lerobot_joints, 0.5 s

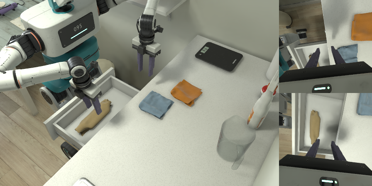R joints 114 50 -108 116 -74 80 -30, 405 -187 969, 2 10 -100, 100 4 2, 51. L joints 118 35 -110 103 -68 76 -25, 447 124 989, 2 -9 -100, 100 4 2, 50. Torso joints 342. Base. Camera 1031 -591 1837, -45 51 -74, 77 64 -3
{"right_j1.pos": 114.4, "right_j2.pos": 50.5, "right_j3.pos": -107.5, "right_j4.pos": 116.1, "right_j5.pos": -73.8, "right_j6.pos": 79.6, "right_j7.pos": -29.8, "right_grip.pos": 40, "left_j1.pos": 117.7, "left_j2.pos": 35.1, "left_j3.pos": -110.4, "left_j4.pos": 103.4, "left_j5.pos": -67.7, "left_j6.pos": 76.4, "left_j7.pos": -25.4, "left_grip.pos": 39, "t1.pos": 341.7, "forward.pos": 0.0, "left.pos": 0.0, "turn_left.pos": 0.0}

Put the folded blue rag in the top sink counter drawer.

{"right_j1.pos": 113.2, "right_j2.pos": 40.9, "right_j3.pos": -104.7, "right_j4.pos": 108.0, "right_j5.pos": -72.8, "right_j6.pos": 78.7, "right_j7.pos": -28.1, "right_grip.pos": 40, "left_j1.pos": 116.5, "left_j2.pos": 37.7, "left_j3.pos": -110.3, "left_j4.pos": 92.6, "left_j5.pos": -68.5, "left_j6.pos": 80.8, "left_j7.pos": -37.3, "left_grip.pos": 39, "t1.pos": 341.6, "forward.pos": -0.1, "left.pos": 0.0, "turn_left.pos": 0.0}
